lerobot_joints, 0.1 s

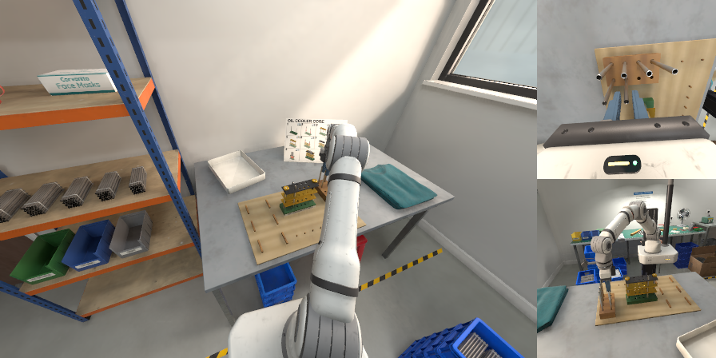R joints 28 52 59 0 69 -126, 676 -329 981, -1 0 -100, -99 -14 1, 19. Torso joints 518. Base. Camera 7 131 1559, 75 -17 -64, -22 -98 0
{"j1.pos": 28.1, "j2.pos": 52.4, "j3.pos": 58.6, "j4.pos": -0.2, "j5.pos": 69.2, "j6.pos": -126.3, "grip.pos": 18, "t1.pos": 517.7, "forward.pos": 0.0, "left.pos": 0.0, "turn_left.pos": 0.0}

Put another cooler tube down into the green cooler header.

{"j1.pos": 28.1, "j2.pos": 52.3, "j3.pos": 58.9, "j4.pos": -0.2, "j5.pos": 69.0, "j6.pos": -126.3, "grip.pos": 0, "t1.pos": 517.7, "forward.pos": -0.1, "left.pos": 0.0, "turn_left.pos": 0.0}
